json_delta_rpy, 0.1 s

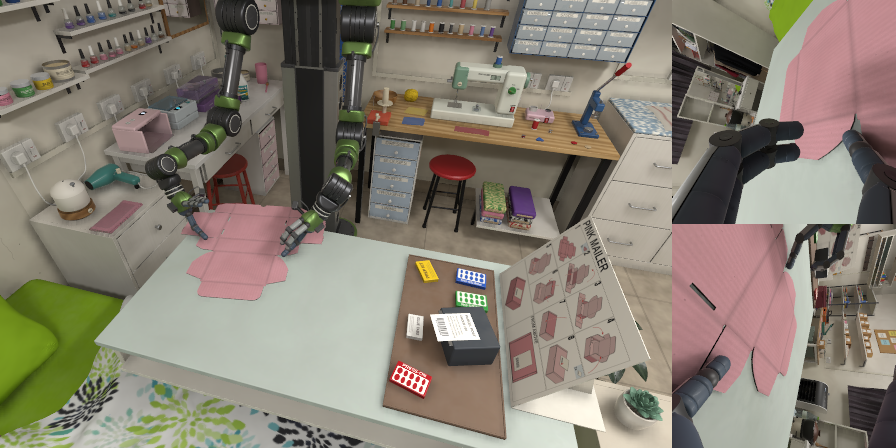R 682 -148 380, 44 83 -33, 15 30 94, 126, tips 0 -61 142, 12 104 128, -12 104 128. L 716 125 384, 77 -55 -31, -44 -11 -89, 43, tips 0 68 146, 12 8 133, -12 8 133. Base. Camera 1513 447 1156, -76 -15 -63, -21 98 2

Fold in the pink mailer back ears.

{"right": {"thumb": {"thumb_x": 0.0, "thumb_y": 7.8, "thumb_z": 3.4}}}
